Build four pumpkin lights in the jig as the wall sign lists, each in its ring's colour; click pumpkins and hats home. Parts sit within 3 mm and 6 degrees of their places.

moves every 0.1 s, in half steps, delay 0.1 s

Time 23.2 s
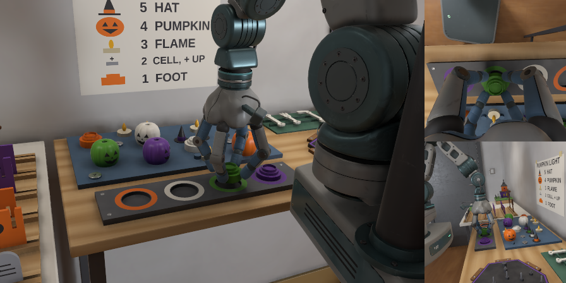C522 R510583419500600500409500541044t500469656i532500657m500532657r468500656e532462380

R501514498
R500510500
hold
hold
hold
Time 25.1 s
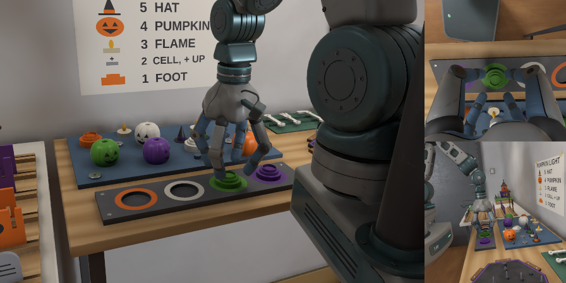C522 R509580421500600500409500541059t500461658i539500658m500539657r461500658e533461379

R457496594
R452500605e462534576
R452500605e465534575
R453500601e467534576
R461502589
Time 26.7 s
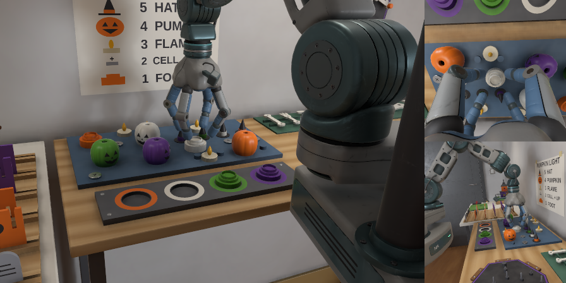C522 R493578460500600500409500541059t500461658i539500658m500539657r461500658e522473408

R500534500
R500528500
R500518500
hold
hold
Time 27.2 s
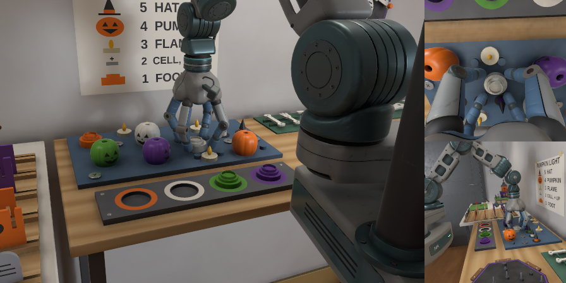C522 R493586460500600500409500541059t500461658i539500658m500539657r461500658e520475410

hold
Rt500505500i494500500m500496500r505500500
hold
Rt500505500i494500500m500496500r505500500
Rt500505500i495500500m500496500r505500500
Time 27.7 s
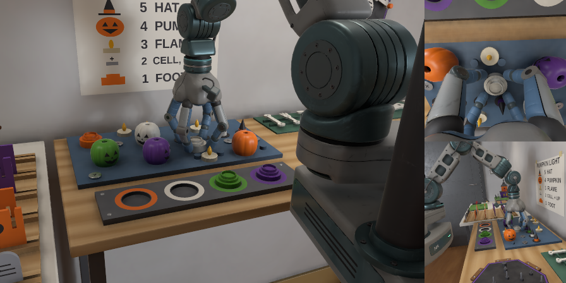C522 R493586459500600500409500541052t500465658i535500658m500536657r464500658e520475410

Rm500496500r505500500
Rt500501500m500499500r501500500
Rt500504498i491500497m500493498r508500497
Rt500509496i484500494m500486495r515500494
Rt500512495i480500492m500482493r519500492
Ri481500492
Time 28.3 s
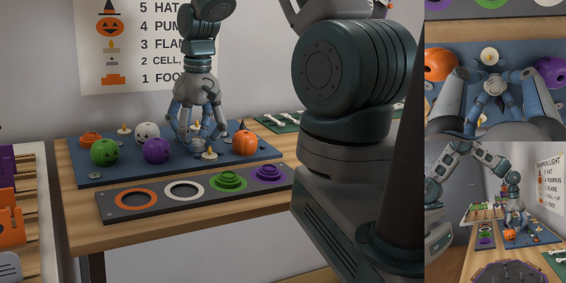C522 R493586459500600500409500541045t500469657i531500658m500533657r468500657e520475410

Rt500510496
hold
R500492500
R500476500
R501462498
R501456498
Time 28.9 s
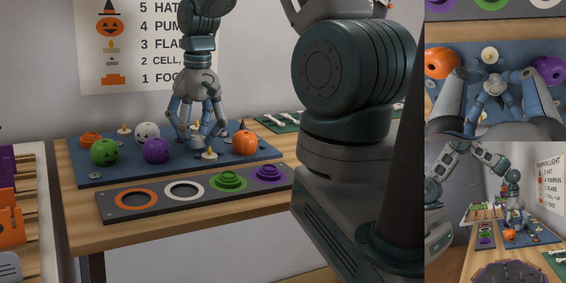C522 R493583459500600500409500541044t500469656i531500658m500532657r468500657e520474410

R499464483
R498480456
R497494424
R496498401
R496500390
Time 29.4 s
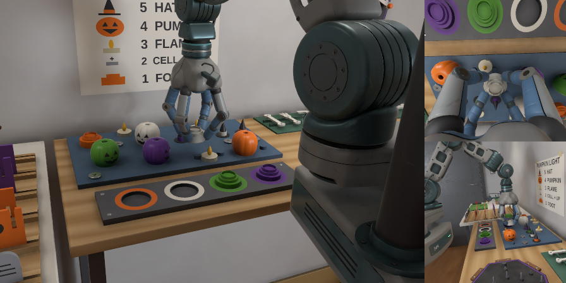C522 R492576451500600500409500541044t500469656i531500658m500532657r468500657e523469401

R495500384e512482420
R496500387e515486419
R496500390e516484429
R496500404e514482447
R496500430e511484464
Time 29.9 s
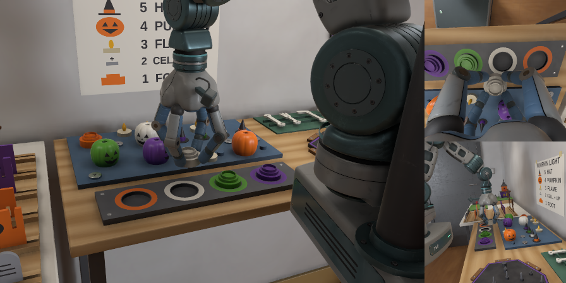C522 R490577419500600500409500541044t500469656i531500658m500532657r468500657e526464380

R498508456e503492485
R499520480
R501528496
R500524500
R500516500
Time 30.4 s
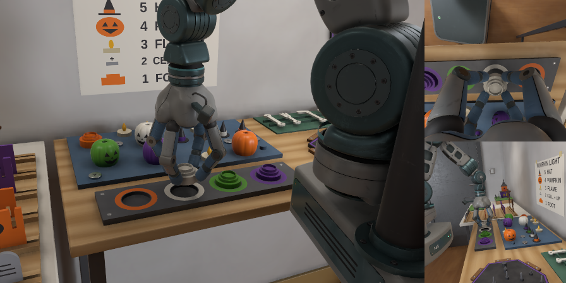C522 R489581411500600500409500541044t500469656i531500658m500532657r468500657e525463377

hold
hold
hold
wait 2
R500506500
R500514500
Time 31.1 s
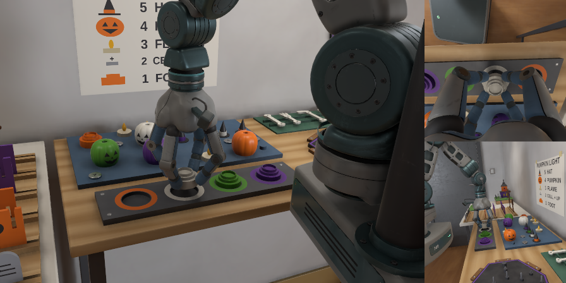C522 R489582411500600500409500541044t500469656i531500658m500532657r468500657e524463378

R500518500
R500516500
R500512500
R500510500
hold
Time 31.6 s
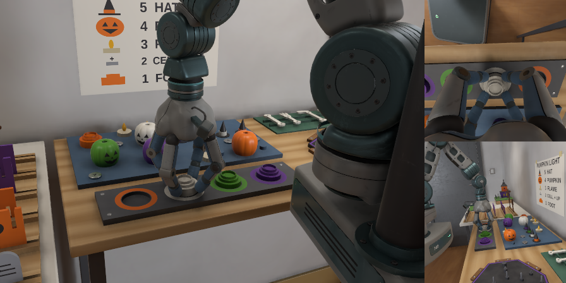C522 R489586411500600500409500541044t500469656i531500658m500532657r468500657e522465380

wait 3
R500500500t500505499i490500496m500491497r509500497
Rt500499500i499500500m500499500r500500499
Rt500498500i502500500m500502500r498500500
Rt500496500i504500500m500504500r496500500
Rt500494500i508500500m500506500r494500500
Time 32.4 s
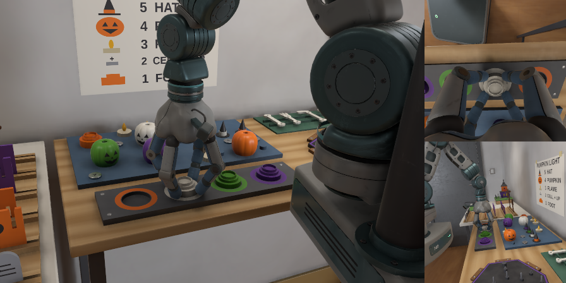C522 R489587411500600500409500541047t500467657i532500658m500533657r466500657e522465380

Rt500494500i508500499m500506500
Ri505500499m500503500
hold
R500492500
R500478500
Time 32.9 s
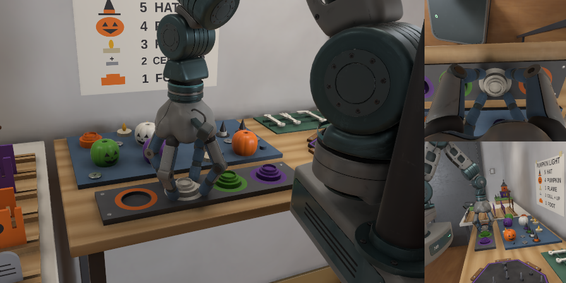C522 R489587411500600500409500541059t500461657i540500657m500539657r461500657e522465380

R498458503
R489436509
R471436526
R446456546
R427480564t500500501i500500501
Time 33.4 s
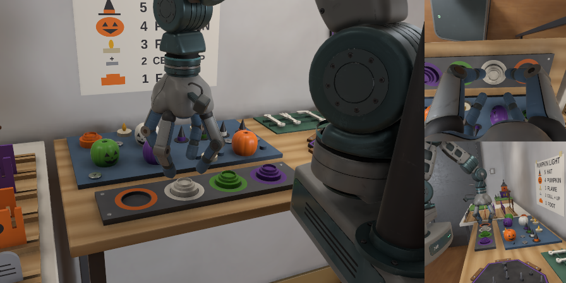C522 R486575413500600500409500541059t500461657i540500657m500539657r460500657e526462377

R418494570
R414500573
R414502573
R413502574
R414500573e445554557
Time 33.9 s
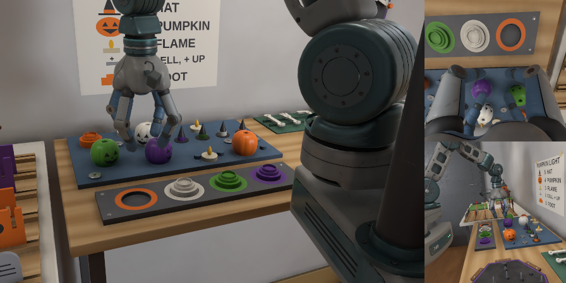C522 R468572429501600500409501541060t500461658i540500658m500539657r460500657e513470392

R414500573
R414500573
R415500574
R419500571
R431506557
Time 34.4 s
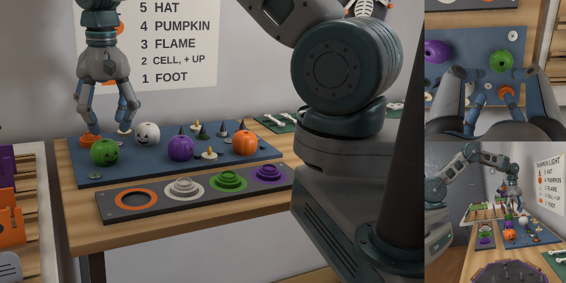C522 R444572451501600499409501541059t500461658i540500658m500539657r460500657e498486410

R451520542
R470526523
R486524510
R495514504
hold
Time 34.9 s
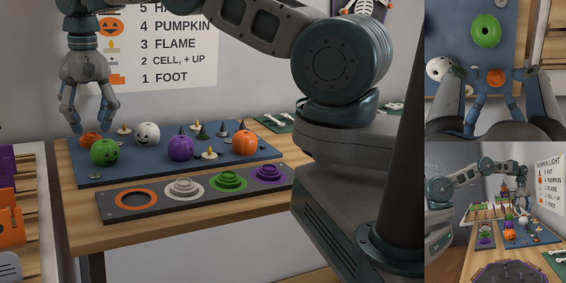C522 R433577460501600500409501541059t500461658i540500658m500539657r460500657e492503420

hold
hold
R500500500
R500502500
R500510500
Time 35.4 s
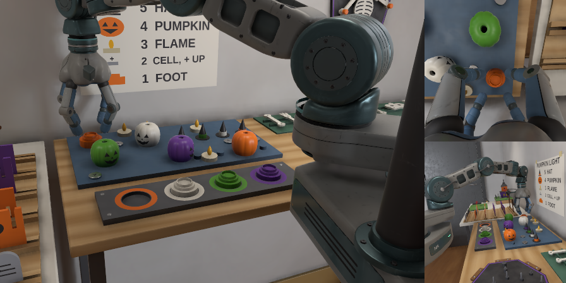C522 R433578461500600500409500541059t500461658i540500658m500539657r460500657e492503421

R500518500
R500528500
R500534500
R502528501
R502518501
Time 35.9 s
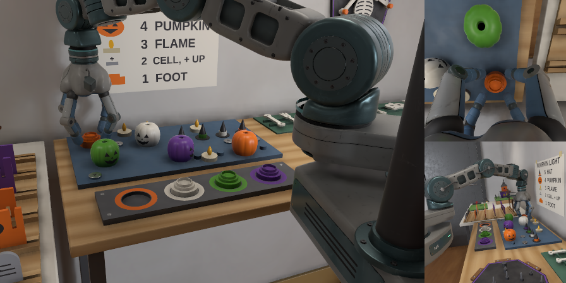C522 R433584461500600500409500541059t500461658i540500658m500539657r460500657e491505421

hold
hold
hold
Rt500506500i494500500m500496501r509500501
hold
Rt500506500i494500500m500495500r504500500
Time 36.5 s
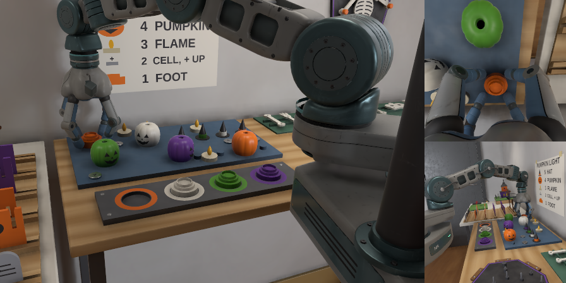C522 R433586461500600500409500541055t500463658i538500658m500538658r463500658e491505421

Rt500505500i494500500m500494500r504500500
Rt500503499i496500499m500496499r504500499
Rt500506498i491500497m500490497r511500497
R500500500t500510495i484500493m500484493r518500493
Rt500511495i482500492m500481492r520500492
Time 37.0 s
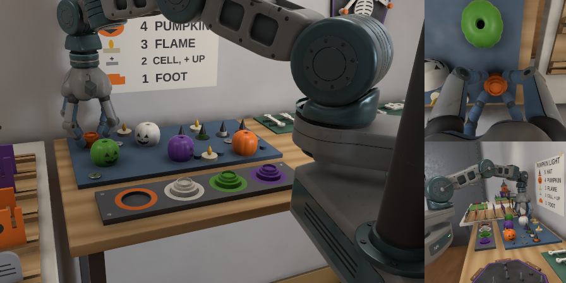C522 R433586461500600500409500541045t500469657i533500658m500533658r468500658e491505421

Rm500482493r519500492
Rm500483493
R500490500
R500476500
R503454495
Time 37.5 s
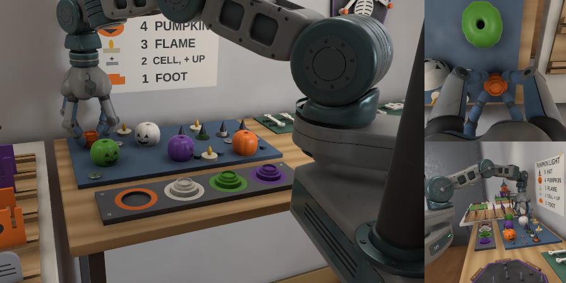C522 R433585461500600500409500541044t500469656i532500657m500532657r469500657e491505421

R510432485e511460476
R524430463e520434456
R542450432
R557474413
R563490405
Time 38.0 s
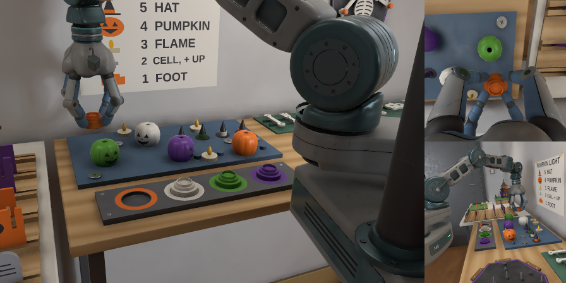C522 R439571451499600500409500541044t500469656i532500657m500532657r469500657e495491412

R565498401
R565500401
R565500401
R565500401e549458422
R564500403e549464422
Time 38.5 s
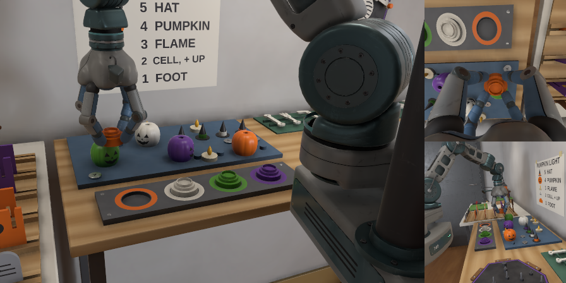C522 R455570425499600500409499541044t500469656i532500657m500532657r469500657e507473391

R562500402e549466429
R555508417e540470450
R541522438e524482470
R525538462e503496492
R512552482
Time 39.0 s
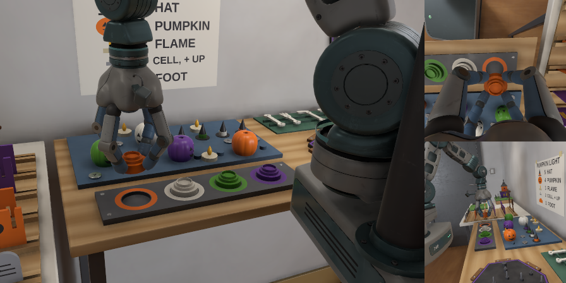C522 R467572404499600500409499541044t500469656i532500657m500532657r469500657e518465375

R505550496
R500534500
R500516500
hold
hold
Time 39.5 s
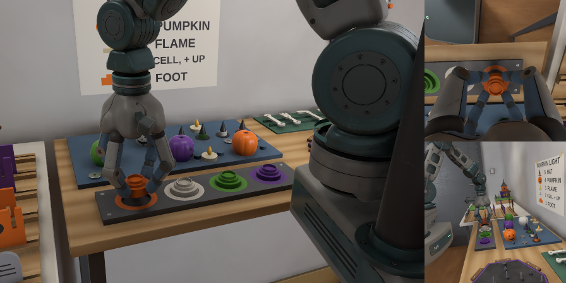C522 R468582402500600500409500541044t500469656i532500657m500532657r469500657e514467377

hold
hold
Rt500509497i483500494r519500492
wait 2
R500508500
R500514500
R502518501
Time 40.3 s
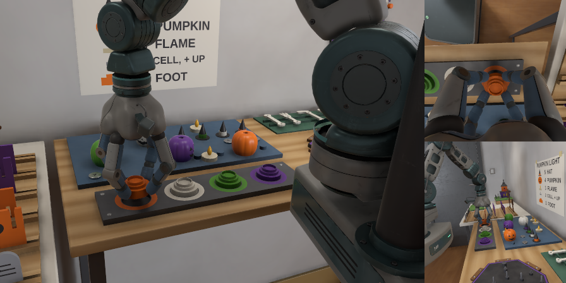C522 R468583402500600500409500541044t500469656i532500657m500532657r469500657e514467377

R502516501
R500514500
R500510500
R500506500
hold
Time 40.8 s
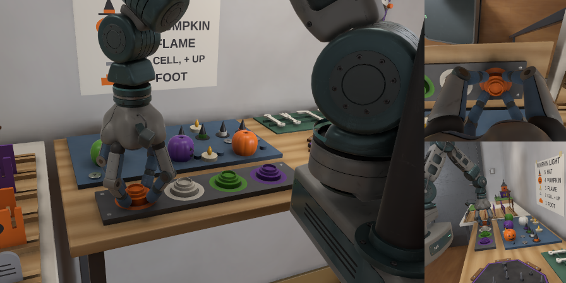C522 R468587402500600500409500541044t500469656i532500657m500532657r469500657e512469379

hold
Rt500505499i491500497m500491497r510500496
Rt500501500i500500499m500500499r501500500
Rt500498500i502500500m500502500r498500500
Rt500496500i504500500m500504500r496500500
Rt500493500i506500500m500506500r492500500
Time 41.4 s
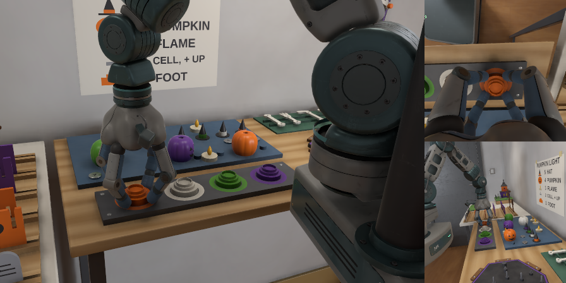C522 R468587402500600500409500541047t500468657i534500657m500534657r468500657e511469379

Rt500493500r491500500
Rt500496500m500503500r491500500
Ri501500500
R500492500r496500500
R500478500r500500501
